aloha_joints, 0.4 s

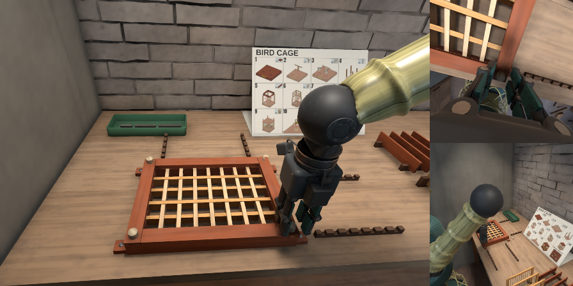R joints 150 30 45 139 -55 -54 84, 449 -78 66, 0 0 -100, -13 -99 0, 32. Torso joints 409. Camera 190 154 450, 80 -20 -57, -21 -98 4
[2.614, 0.518, 0.793, 2.419, -0.960, -0.938, 1.460, 0.29, 0.409]

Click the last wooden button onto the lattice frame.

[2.568, 0.551, 0.774, 2.278, -0.955, -1.021, 1.330, 0.29, 0.408]
